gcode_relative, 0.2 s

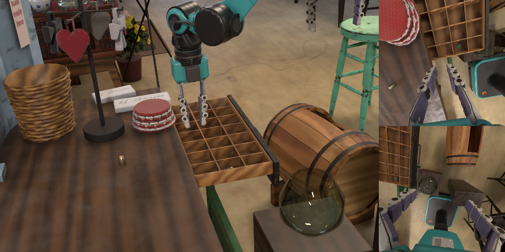R 601 121 883, 0 0 -100, 0 -100 0, 116. L 491 542 739, 0 0 -100, 0 -100 0, 28. Camera -592 728 1285, 88 -14 -46, -20 -98 -9

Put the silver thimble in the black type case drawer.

T1 G91 G1 X0.0 Y0.1 Z0.0
T2 G91 G1 X-11.0 Y47.5 Z2.9
